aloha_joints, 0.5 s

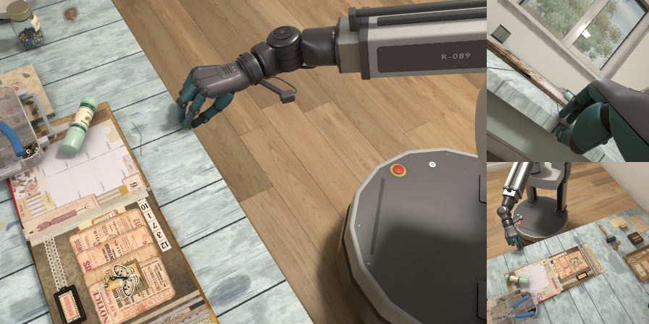R joints -5 75 21 91 -39 -100, 674 209 756, 47 47 -74, 53 52 67, 13, tips 15 34 122, 24 61 123, 6 61 123, -9 32 78, -18 32 71. Torso joints 458. Camera 411 759 1472, 16 -55 -82, -96 -28 0
[-0.094, 1.312, 0.021, 1.584, -0.674, -1.740, 0.14, 0.015, 0.034, 0.122, 0.024, 0.061, 0.123, 0.006, 0.061, 0.123, -0.009, 0.032, 0.078, -0.018, 0.032, 0.071, 0.458]

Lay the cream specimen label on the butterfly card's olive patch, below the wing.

[-0.122, 1.386, 0.029, 1.217, -0.661, -1.399, 0.14, 0.015, 0.034, 0.122, 0.024, 0.061, 0.123, 0.006, 0.062, 0.123, -0.009, 0.032, 0.078, -0.017, 0.032, 0.070, 0.458]
